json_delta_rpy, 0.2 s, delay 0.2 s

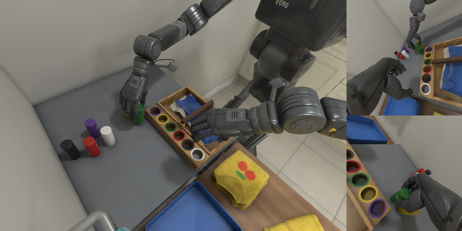R 617 -76 88, 0 0 -100, 82 57 0, 30, tips 15 27 124, 21 71 125, 4 72 125, -12 67 121, -27 69 110. L 510 180 192, 12 -12 -98, -69 70 -17, 55, tips 15 -12 124, 21 -82 125, 4 -82 125, -13 -83 122, -27 -85 109. Base. Camera 764 342 608, -37 -50 -78, -86 51 8

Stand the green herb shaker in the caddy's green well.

{"right": {"position": {"x": -4.2, "y": 7.7, "z": 10.7}, "rotation": {"roll": 0.0, "pitch": 0.0, "yaw": -0.3}, "grip": 0.15, "index": {"index_x": -0.1, "index_y": -1.4, "index_z": -1.0}, "ring": {"ring_x": 0.0, "ring_y": -1.2, "ring_z": 0.0}}, "left": {"grip": 0.58}}
